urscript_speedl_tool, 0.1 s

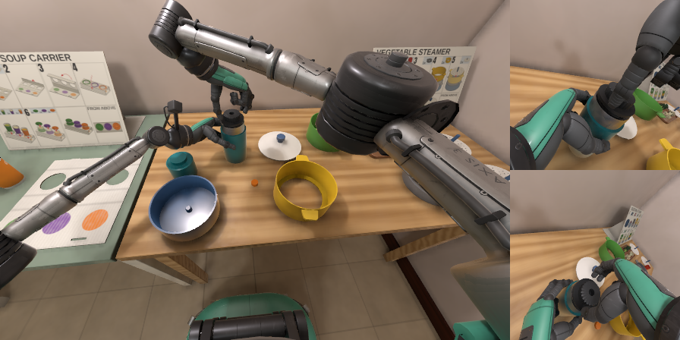R -60 267 439, 1 100 0, 83 -1 56, 61, tips 15 8 125, 24 84 125, 6 84 126, -10 42 58, -22 42 54. L -66 360 440, 89 46 -2, -2 0 -100, 72, tips 15 -3 124, 24 -90 126, 7 -90 125, -10 -43 56, -22 -42 51. Base. Head -5 39. Camera 449, 1 77 64, 100 -2 0

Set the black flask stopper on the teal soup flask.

speedl(in_tool([0.004, -0.002, 0.002, 0.04, -0.05, -1.56]), a=5) # right
rq_move(89) # right
set_thumb([0.002, 0.015, 0.000]) # right
set_index([0.000, 0.000, 0.000]) # right
set_middle([0.000, 0.000, 0.000]) # right
set_ring([0.000, -0.025, 0.016]) # right
set_little([0.000, 0.000, 0.000]) # right
speedl(in_tool([0.000, 0.000, 0.000, 0.00, 0.00, 0.00]), a=5) # left
rq_move(102) # left
set_thumb([0.000, 0.000, 0.000]) # left
set_index([0.000, 0.000, 0.000]) # left
set_middle([0.000, 0.000, 0.000]) # left
set_ring([0.000, 0.000, 0.000]) # left
set_little([0.000, 0.000, 0.000]) # left
set_base([0.000, 0.000, 0.00])
set_head([0.00, 0.00])
